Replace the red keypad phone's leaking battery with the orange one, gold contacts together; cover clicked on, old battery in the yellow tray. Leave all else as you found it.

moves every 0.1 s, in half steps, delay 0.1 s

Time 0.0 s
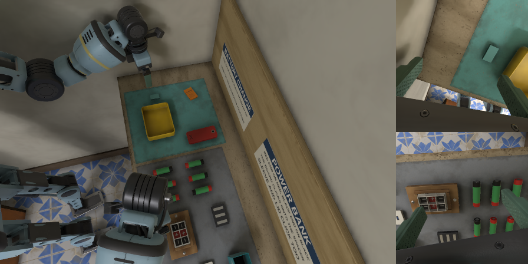C565 R485670268500600500458500591110e466627194 L462678387500600499543500410110e397649355

hold
B501498500
B503493499
B506487498
B509480497
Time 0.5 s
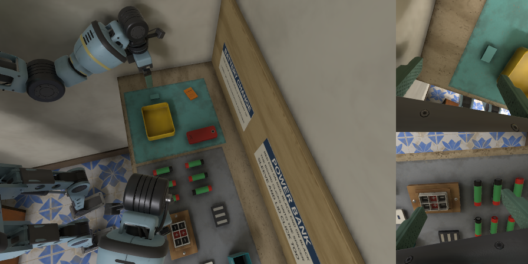C565 R486670267500600500458500591110e466627194 L463678386500600499543499410110e398649354

B512474497
B514470496
B515467496
B515465495
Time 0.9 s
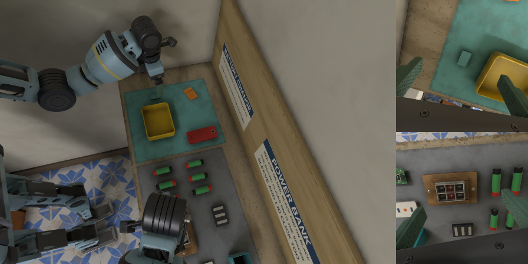C565 R496670257500600500459500591110e474627185 L475678377500600499542500409110e408649346

B515466495
B515467495
B514470496
B512474497
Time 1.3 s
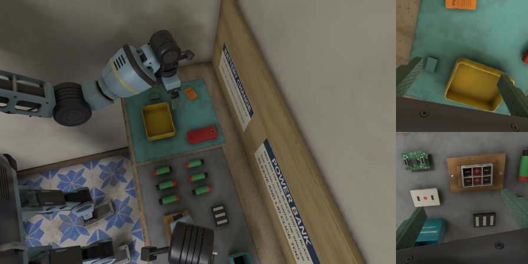C565 R510670243500600500460500592110e488627171 L490678363500600500541500409110e424649333

B510479497
B507484498
B504491499
hold
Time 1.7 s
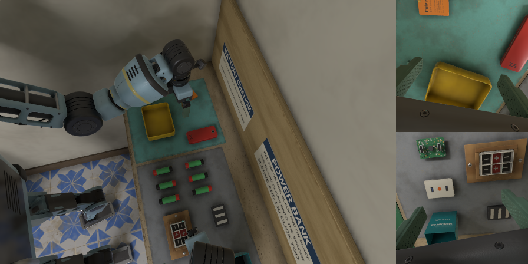C565 R515670237500600500461500592110e493627165 L496678358500600500540500408110e430649328

hold
R496496518510510507460 L503502497500500500460 B500500500
R495494530521522513500 L511502487500502500460
R498494539531532520500 L519504479500504500460
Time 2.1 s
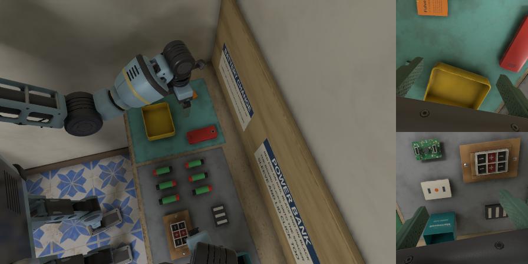C565 R515669240497600505466494594096e493627165 L497679357500600499540500408100e431649327

R495490549536536524500 L519504479500504500473
R493486556538540525500 L520506477
R495486557540540525500 L523506474500504500500
R497486556540540525500 L526506471
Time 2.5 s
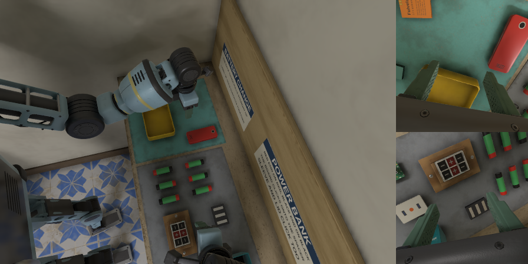C565 R514667251486593534496465594070e490632164 L501680352500600499538500407066e433647325

R500484554540540525500 L529506469500504500500
R500484554540540525500 L529506469501506498500
R500484554540540525500 L527506469501506498500
R500482552540540525500 L527506469500504500500
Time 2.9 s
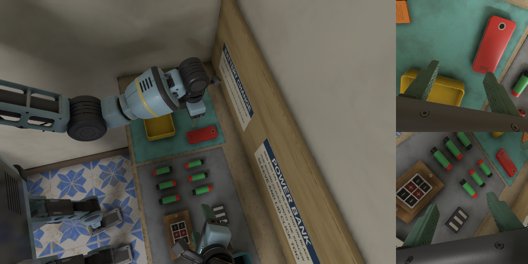C565 R514663264485572567535440572070e483641163 L508681344500600500534500406066e436644321

R501480551540540525500 L529508467500504500500
R503482551540540525500 L529508469500506500500
R505482552540542525500 L526512472500506500500
R505480550540542525500 L517518478
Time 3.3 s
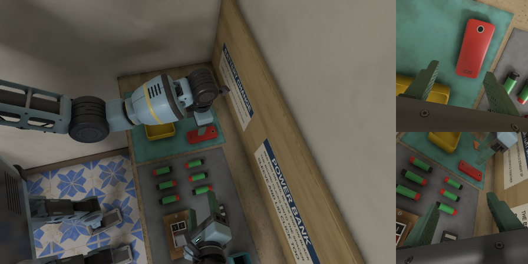C565 R515660273495550586561433543070e476648164 L513683339500600500531500405066e439641319

R506480548540542525500 L511524487
R506480546540540525500 L504526495
R506482546540540525500 L503524499
R509482543541542523500 L500520500
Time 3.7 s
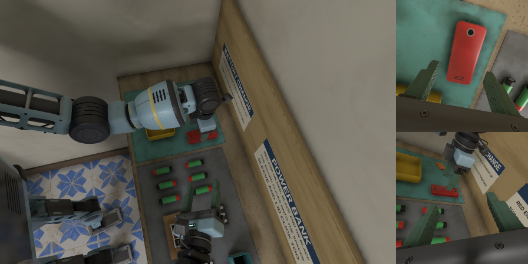C565 R516656284516524596580440501070e464659170 L515688336500600500530500405066e441640318

R510484541539540523500 L499516502
R509492538533536521500
R511504537527528519500
R514520536515516511500 L500500500
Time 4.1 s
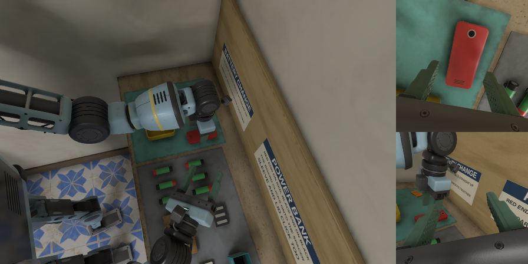C565 R518654294542501591584461462070e443671189 L515690336500600500530500405066e440640319

R515532532
R509524519500502500500
hold
L500500500
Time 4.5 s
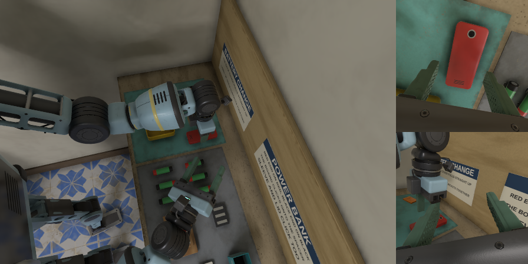C565 R520658298545500589583463458070e444671193 L515691336500600500530500405066e440640318

hold
L502502501500500500496
L508514501
L515528500
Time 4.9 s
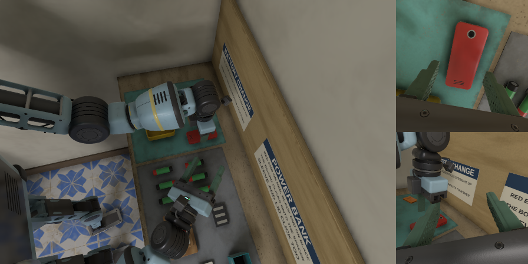C565 R520658298545500589583463458070e443671193 L515691336500600500530500405062e440640319

L510532501
L506526502
hold
L500504500
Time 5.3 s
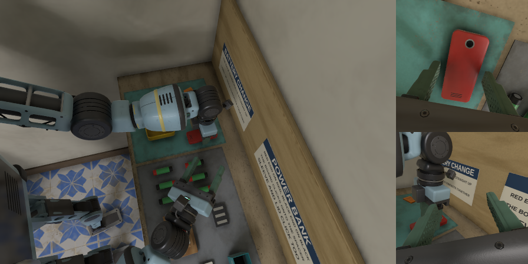C565 R520658298545500589583463458070e443671193 L517697336500600500530500405062e442637320

hold
hold
L500500500501500498460
L500500500501500498460
L498500499500500500460
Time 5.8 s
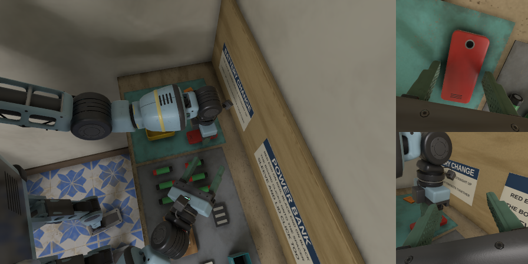C565 R520658298545500589583463458070e443671193 L517697336500600500530500405058e442638320

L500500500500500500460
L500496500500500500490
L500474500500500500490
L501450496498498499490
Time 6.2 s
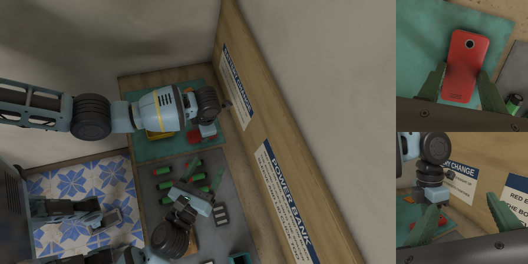C565 R520658298545500589583463458070e444671193 L517697336500600500530500405046e442638320

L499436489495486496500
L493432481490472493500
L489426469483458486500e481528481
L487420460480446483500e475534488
